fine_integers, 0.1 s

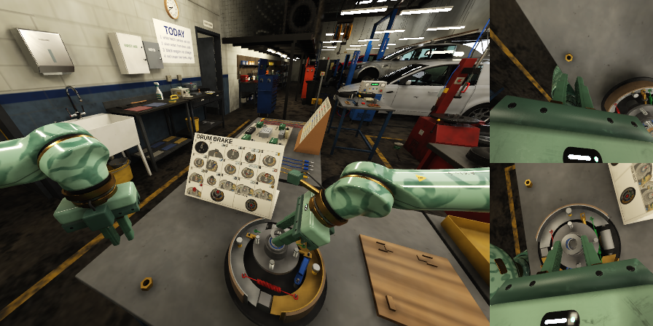R 411 -85 1048, 20 53 -82, 93 -36 0, 37. L 387 273 1069, 1 0 -100, 46 -89 0, 16. Base. Head 0 31. Camera 158 0 1394, 86 0 -51, 0 -100 0
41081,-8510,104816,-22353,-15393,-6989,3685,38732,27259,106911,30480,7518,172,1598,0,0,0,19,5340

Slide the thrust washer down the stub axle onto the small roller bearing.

41004,-8438,104686,-22290,-15456,-6970,2880,38708,27248,106928,30477,7517,180,1598,-1,2,0,25,5340
